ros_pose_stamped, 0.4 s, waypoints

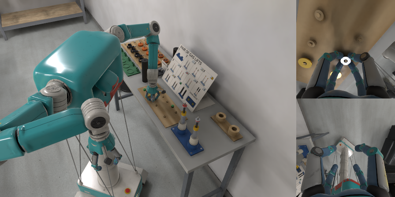R 308 -402 437, 0 0 -100, -100 8 0, 62, tips 0 -38 123, 38 0 123, 0 38 123, -38 0 123. L 234 367 14, 0 0 -100, 48 -87 0, 21, tips 0 17 123, 17 0 123, 0 -17 123, -18 0 123. Base. Camera 592 -782 1120, -24 70 -67, 95 31 -1
right_pose: {position: {x: 0.3081, y: -0.4016, z: 0.4372}, orientation: {x: -0.677, y: 0.736, z: -0.001, w: 0.001}}
right_gripper: {position: 0.0625}
right_thumb: {thumb_x: 0.0000, thumb_y: -0.0380, thumb_z: 0.1230}
right_index: {index_x: 0.0381, index_y: 0.0000, index_z: 0.1231}
right_middle: {middle_x: 0.0000, middle_y: 0.0379, middle_z: 0.1231}
right_ring: {ring_x: -0.0383, ring_y: 0.0000, ring_z: 0.1233}
left_pose: {position: {x: 0.2343, y: 0.3668, z: 0.0143}, orientation: {x: -0.968, y: -0.250, z: 0.000, w: 0.002}}
left_gripper: {position: 0.0206}
left_thumb: {thumb_x: 0.0000, thumb_y: 0.0168, thumb_z: 0.1230}
left_index: {index_x: 0.0168, index_y: 0.0000, index_z: 0.1227}
left_middle: {middle_x: 0.0000, middle_y: -0.0172, middle_z: 0.1231}
left_ring: {ring_x: -0.0178, ring_y: 0.0000, ring_z: 0.1226}
base: {forward: 0.0000, left: 0.0000, turn_left: 0.000}

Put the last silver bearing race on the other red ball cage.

right_gripper: {position: 0.0622}
right_thumb: {thumb_x: 0.0000, thumb_y: -0.0377, thumb_z: 0.1230}
right_index: {index_x: 0.0386, index_y: 0.0000, index_z: 0.1230}
right_middle: {middle_x: 0.0000, middle_y: 0.0386, middle_z: 0.1231}
right_ring: {ring_x: -0.0385, ring_y: 0.0000, ring_z: 0.1232}
left_pose: {position: {x: 0.2345, y: 0.3659, z: 0.0288}, orientation: {x: -0.969, y: -0.248, z: -0.002, w: 0.003}}
left_gripper: {position: 0.0060}
left_thumb: {thumb_x: 0.0000, thumb_y: 0.0140, thumb_z: 0.1225}
left_index: {index_x: 0.0138, index_y: 0.0000, index_z: 0.1216}
left_middle: {middle_x: 0.0000, middle_y: -0.0140, middle_z: 0.1217}
left_ring: {ring_x: -0.0152, ring_y: 0.0000, ring_z: 0.1213}
